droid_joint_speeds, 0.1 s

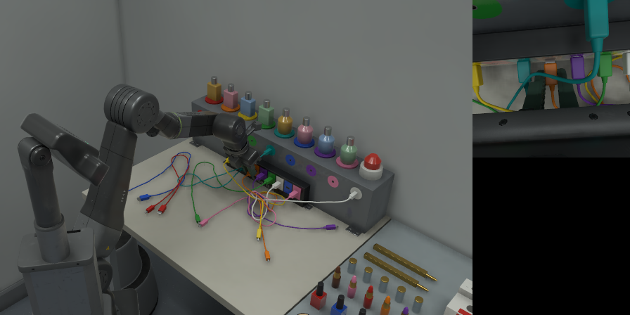R joints 47 37 75 -5 42 10, 436 -518 55, 25 -36 -90, -81 -58 1, 15. Torso joints 333. Base. Camera -969 -167 1068, 81 -18 -55, -20 -98 2

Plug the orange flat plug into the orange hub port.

[0.01, 0.08, -0.15, 0.01, 0.07, -0.02, 1.00, 0.000, 0.000, 0.000, 0.00]
